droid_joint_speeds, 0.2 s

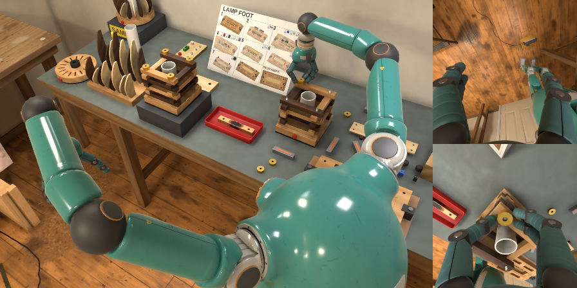R joints 108 72 -101 62 113 -86 119, 558 -435 183, 0 0 -100, -34 -94 0, 29, tips 0 -24 145, 12 22 146, -12 22 146. L joints -7 137 19 77 136 -95 93, 401 457 358, 0 -1 -100, 0 -100 1, 126, tips 0 75 145, 12 -74 147, -12 -74 147. Torso joints 472. Base. Camera -316 449 1112, 60 -34 -73, -53 -84 -5

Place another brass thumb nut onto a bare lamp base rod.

[0.01, 0.00, 0.00, 0.00, 0.00, -0.01, 0.00, 0.71, 0.000, 0.000, 0.000, 0.000, 0.002, 0.005, 0.000, 0.000, 0.000, 0.00, 0.00, 0.00, 0.00, 0.00, 0.00, 0.00, 0.00, 0.000, 0.000, 0.000, 0.000, 0.000, 0.000, 0.000, 0.000, 0.000, 0.000, 0.000, 0.000, 0.00]
